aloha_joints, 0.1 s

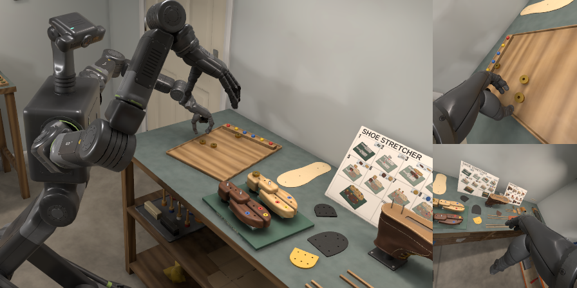R joints 128 48 -64 82 -94 115 -147, 421 -305 579, 0 0 -100, 100 0 0, 96, tips 15 -12 123, 21 106 124, 4 106 125, -13 107 122, -28 104 102. L joints 62 87 -81 92 68 -35 31, 442 552 63, 0 0 -100, -97 -23 0, 36, tips 15 -21 124, 24 -72 125, 6 -72 126, -10 -41 66, -21 -39 60. Torso joints 304. Base. Camera 364 -1353 1022, 7 88 -47, 100 -5 6
[1.083, 1.515, -1.416, 1.607, 1.187, -0.616, 0.544, 0.37, 0.015, -0.021, 0.124, 0.024, -0.072, 0.125, 0.006, -0.072, 0.126, -0.010, -0.041, 0.066, -0.021, -0.039, 0.060, 2.238, 0.839, -1.120, 1.439, -1.641, 2.009, -2.561, 1.00, 0.015, -0.012, 0.123, 0.021, 0.106, 0.124, 0.004, 0.106, 0.125, -0.013, 0.107, 0.122, -0.028, 0.104, 0.102, 0.304, 0.000, 0.000, 0.000]

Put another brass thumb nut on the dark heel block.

[1.083, 1.513, -1.415, 1.610, 1.180, -0.619, 0.552, 0.38, 0.015, -0.022, 0.124, 0.023, -0.073, 0.125, 0.006, -0.072, 0.126, -0.010, -0.041, 0.066, -0.021, -0.039, 0.060, 2.238, 0.839, -1.120, 1.439, -1.641, 2.009, -2.561, 1.00, 0.015, -0.012, 0.123, 0.021, 0.106, 0.124, 0.004, 0.106, 0.125, -0.013, 0.107, 0.122, -0.028, 0.104, 0.102, 0.304, 0.000, 0.000, 0.000]
